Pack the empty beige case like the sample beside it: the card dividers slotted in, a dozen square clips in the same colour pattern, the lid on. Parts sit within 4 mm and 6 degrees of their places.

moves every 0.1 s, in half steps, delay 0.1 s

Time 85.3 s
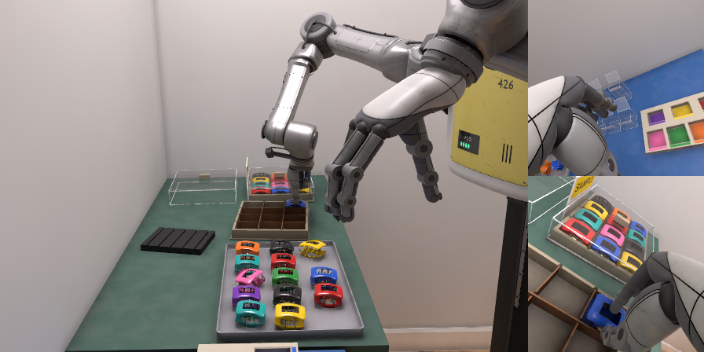C517 R520626613498600499509502600009t516533634i517569635m507547576r489543569e541514639 L534549392500600500594500535104t509510633i525388635m507387635r489387631e625540359

R498464502t500501500i499500500m500500503
R491478482t500502499i500498499e488490489
R479490451t500500501i500499500
R463496419t500500501i500499500
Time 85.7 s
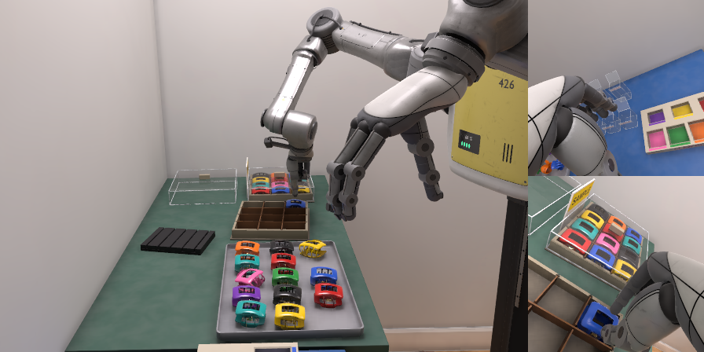C517 R518620611498600498509502600006t516535634i517567635m507547580r489543571e545511641 L535549392500600500594500535104t509510633i525388635m507387635r489387631e625540359

R455498395t500499500
R453498385
R452498381500500498500
R452498381e419516394
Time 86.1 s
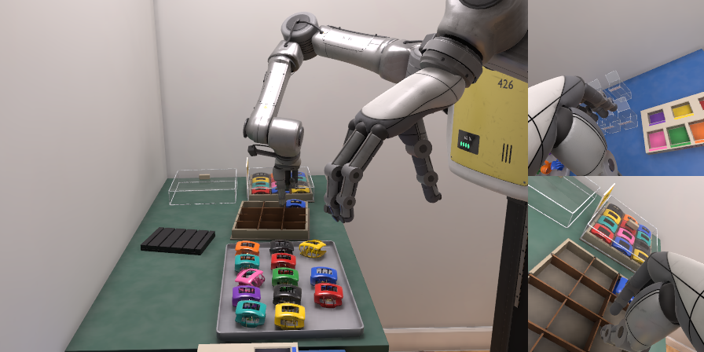C517 R508620588499600499509501600006t516534634i517566635m507547580r489543571e526513625 L534549392500600500594500535104t509510633i525388635m507387635r489387631e625540359

R450500380500500500500e428516390
R450500380e440518392
R452504382
R451506384
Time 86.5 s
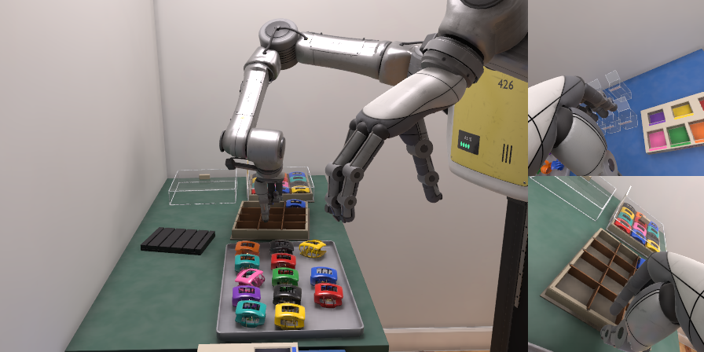C517 R497620561500600500509500600006t516534634i517566635m507547580r489543571e510517602 L534549392500600500594500535104t509510633i525388635m507387635r489387631e625540359

R455506395500500500500
R464506413
R475506440
R487504471
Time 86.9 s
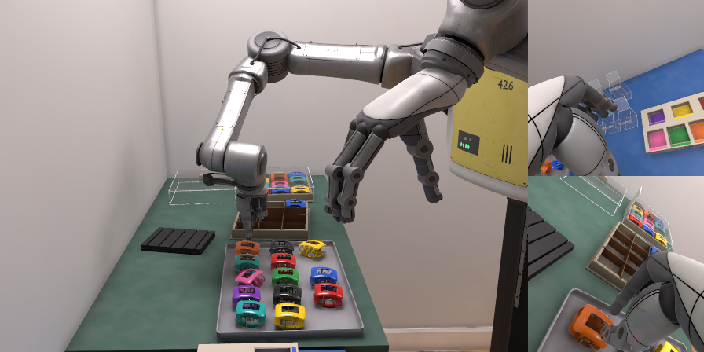C517 R488622539500600501510499600006t516534634i517566635m507547580r489543571e503523581 L534549392500600500594500535104t509510633i525388635m507387635r489387631e625540359

R496500491
R498500500
hold
hold
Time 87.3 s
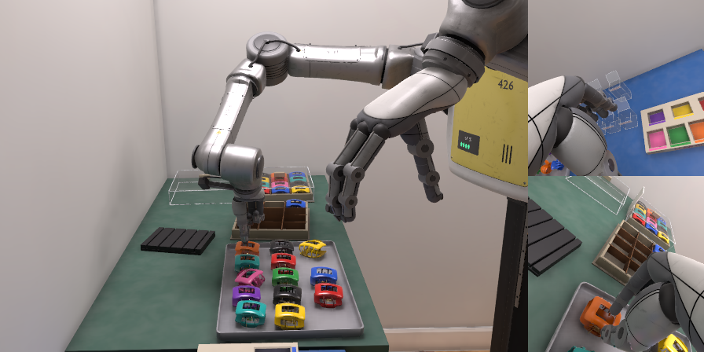C517 R486623537500600501510499600006t516534634i517566635m507547580r489543571e502524577 L535549392500600500594500535104t509510633i525388635m507387635r489387631e626540358

R502498502
hold
hold
R501498504
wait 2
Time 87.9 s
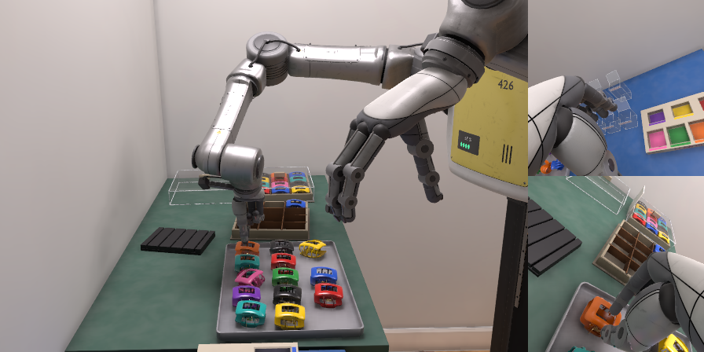C517 R486623537500600500509500600006t516534634i517566635m507547580r489543571e502524577 L534549392500600500594500535104t509510633i525388635m507387635r489387631e626540358

hold
R504506503
R504514503
R504526503
R504534503
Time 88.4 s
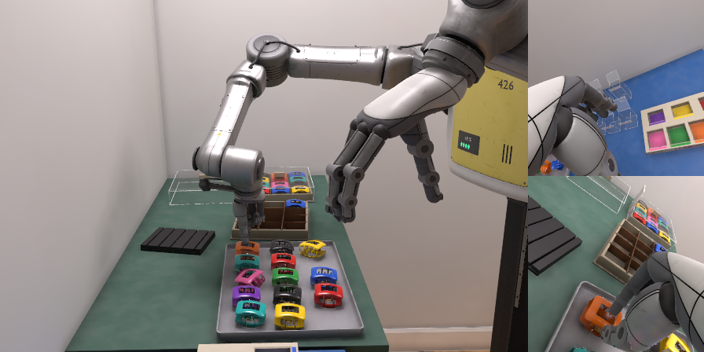C517 R486624537500600500509500600006t516534634i517566635m507547580r489543571e502525577 L534549392500600500594500535104t509510633i525388635m507387635r489387631e625540358

R504528503
R502516502
R500506502
hold
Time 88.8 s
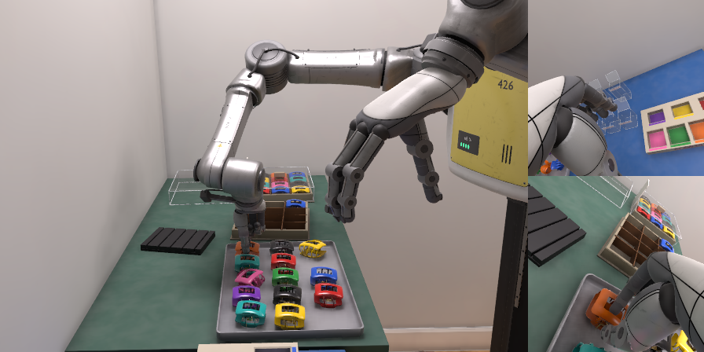C517 R487630537500600501509499600006t516534634i517566635m507547580r489543571e502529576 L534549392500600500594500535104t509510633i525388635m507387635r489387631e625540358

hold
Rt500501500i500499500
Rt501504500i501496500
hold
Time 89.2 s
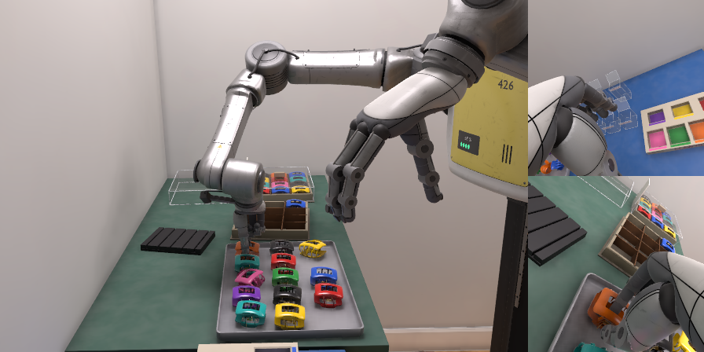C517 R486630537500600500509500600006t516535634i517566635m507547580r489543571e501529575 L534549392500600500594500535104t509510633i525388635m507387635r489387631e625540358

Rt500504500i500496500
Rt500499500i500499500
Rt500503499i500496499r500500499
Rt500508497i501492497m500500497r500500497
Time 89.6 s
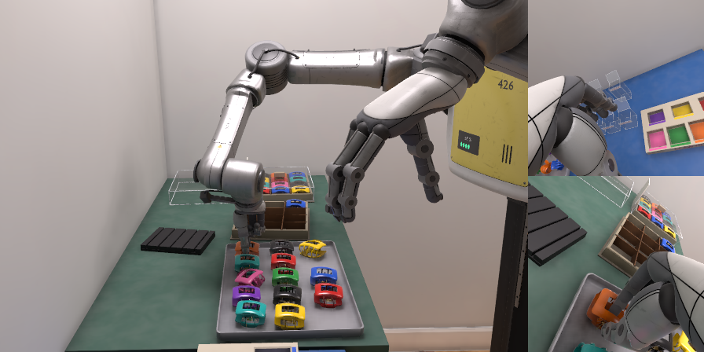C517 R486630537500600500509500600002t516536634i517563636m507547580r489543571e501529576 L534549392500600500594500535104t509510633i525388635m507387635r489387631e625540358

Rt501511496i502490496
Rt501511497m500500496r500500497
Rt501510497i502491497m500500497r500500497
Rt500510497m500500497r500500497
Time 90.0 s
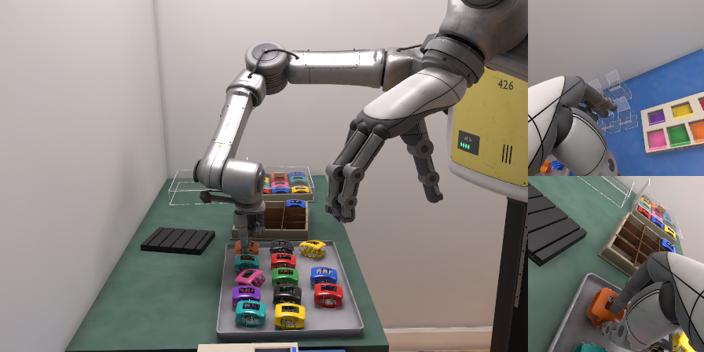C517 R486630537500600500509500600000t517538633i518562635m507547576r489543568e501529576 L534549392500600500594500535104t509510633i525388635m507387635r489387631e625540358

Rt501510497m500500497r500500497
Rt501510497i501490497m500500497r500501497
R502498502t501510497m500500497r500501497
R502488502t501510497m500500497r500501497
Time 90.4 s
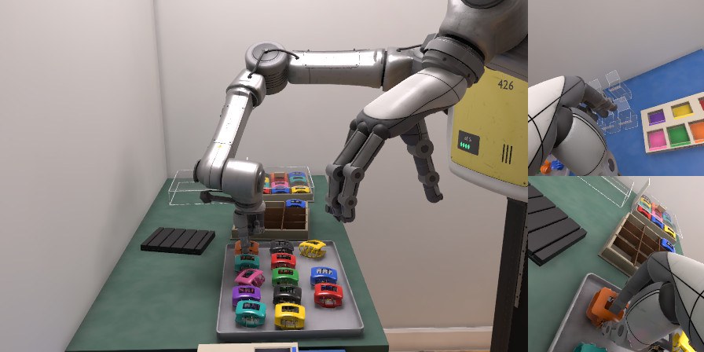C517 R486630537500600500509500600000t517538634i518562635m507547573r489544564e501529576 L534549392500600500594500535104t509510633i525388635m507387635r489387631e625540358

R502476502t500510497m500500497
R502454502t500510497m500500497r500501498
R503438507
R509446526t500510497m500501498r500501499
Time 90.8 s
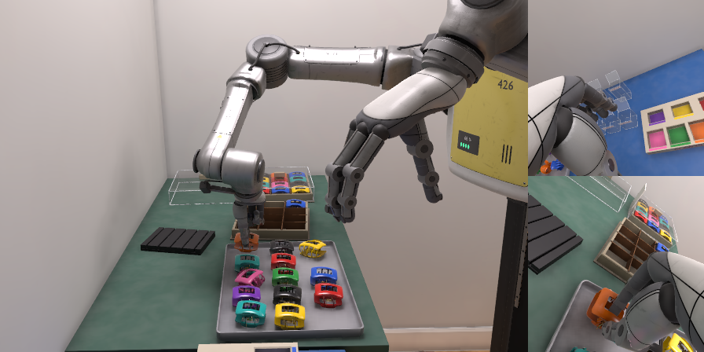C517 R486623538500600500509500600000t517538634i518562635m507547569r489545561e502526577 L534549392500600500594500535104t509510633i525388635m507387635r489387631e625540358

R514468552498500500500
R519486587498498500500e521476571
R526496615e531474592
R529498630498498500500e543478604
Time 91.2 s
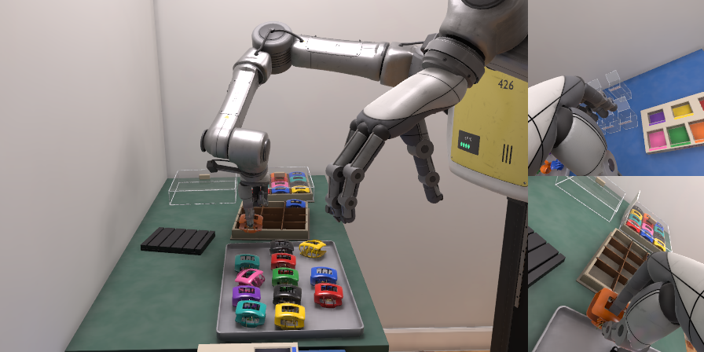C517 R490617552499600499508501600001t517538634i518562635m507548568r489546561e505518589 L534549392500600500594500535104t509510633i525388635m507387635r489387631e626540358

R531498632
R533500633500498500500
R533502633500498502500
R531502632500498502500
